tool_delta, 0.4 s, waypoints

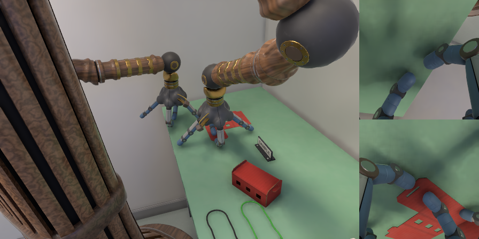R 68 571 763, -2 99 15, -15 -15 98, 25, tips 0 -22 163, 145 0 159, 0 22 163, -145 0 159. L -107 566 914, -12 99 3, -20 1 -98, 25, tips 0 23 163, 147 0 157, 0 -22 163, -146 0 157. Base. Camera 576, -7 52 85, 99 13 0

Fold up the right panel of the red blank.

R500510505500501499501t500500499i502500499m500500500r497500497 L495501507499491499501i488499508m500499500r501500500 B500500500
